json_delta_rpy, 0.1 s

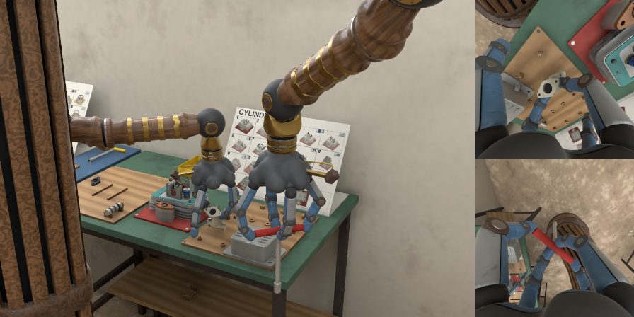R 314 -352 239, 0 0 -100, -91 42 0, 103, tips 0 -61 178, 14 0 178, 0 61 178, -13 0 178. L 475 64 67, 9 5 -99, -35 94 2, 21, tips 0 19 178, 115 0 177, 1 -22 178, -122 0 175. Base. Camera -438 -1083 807, 61 70 -36, 75 -66 0

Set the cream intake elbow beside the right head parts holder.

{"right": {"grip": 0.45}, "left": {"position": {"x": 0.1, "y": -0.3, "z": -3.6}, "grip": 0.03}}
